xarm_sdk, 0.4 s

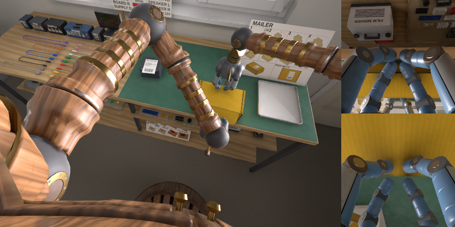R 746 -98 858, 6 0 -100, 74 67 4, 29, tips 0 -24 178, 24 0 179, 0 25 179, -24 0 179. L 533 -85 785, 61 -3 -79, -52 73 -44, 13, tips 0 17 179, 17 0 179, 1 -15 178, -16 1 178. Base. Camera 100 17 1537, 50 14 -86, 26 -97 0
right.set_servo_cartesian([746.2, -97.8, 857.7, 177.5, 2.2, 132.1])
right.set_gripper_position(124)
right.move_thumb(0.0, -23.6, 178.5)
right.move_index(24.1, 0.2, 178.8)
right.move_middle(0.0, 24.6, 179.0)
right.move_ring(-24.3, -0.2, 178.7)
left.set_servo_cartesian([532.9, -85.4, 785.0, -151.1, 25.6, -131.1])
left.set_gripper_position(55)
left.move_thumb(0.0, 17.1, 178.8)
left.move_index(17.3, 0.4, 179.0)
left.move_middle(0.9, -15.1, 177.6)
left.move_ring(-15.5, 1.4, 178.2)
base.move(0.0, 0.0, 0.0)

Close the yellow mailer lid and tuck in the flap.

right.set_servo_cartesian([746.8, -98.8, 850.8, 177.2, 2.5, 132.0])
right.set_gripper_position(151)
right.move_thumb(0.0, -28.7, 181.2)
right.move_index(26.3, -1.4, 180.3)
right.move_middle(0.0, 24.8, 179.3)
right.move_ring(-24.9, -0.2, 179.0)
left.set_servo_cartesian([548.9, -86.6, 796.5, -151.0, 26.0, -131.0])
left.set_gripper_position(73)
left.move_thumb(0.0, 17.9, 178.6)
left.move_index(17.9, 0.3, 179.3)
left.move_middle(-1.0, -20.0, 180.5)
left.move_ring(-19.5, -0.7, 179.6)
base.move(-0.1, -0.2, 0.0)
